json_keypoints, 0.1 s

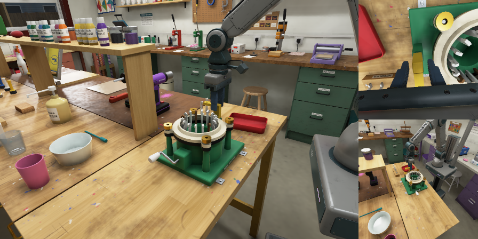R 498 -51 1013, 0 0 -100, 23 97 0, 36. Camera 316 643 1312, 39 -80 -44, -91 -42 -4
{"arm": {"points": [498.5, -50.6, 1132.6, 491.9, -77.9, 1012.6, 504.6, -23.7, 1012.5]}}

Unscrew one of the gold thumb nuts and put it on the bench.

{"arm": {"points": [496.5, -48.6, 1164.4, 487.4, -75.2, 1044.5, 505.1, -22.4, 1044.4]}}
